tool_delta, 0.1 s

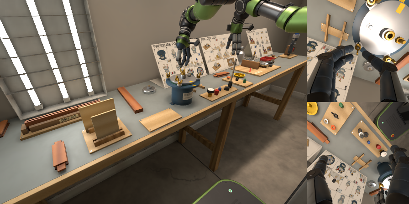R 447 186 903, 0 100 0, -15 0 -99, 126, tips 0 -80 142, 12 79 144, -12 79 144. L 155 237 827, 5 100 5, -64 7 -76, 19, tips 0 18 146, 12 -18 146, -12 -17 147. Base. Camera 428, -2 50 87, 100 4 0

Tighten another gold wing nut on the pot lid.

R500500500t500499500i500500500m500500500 L500501518500500500501t500500500i500500500m500500500 B500500500
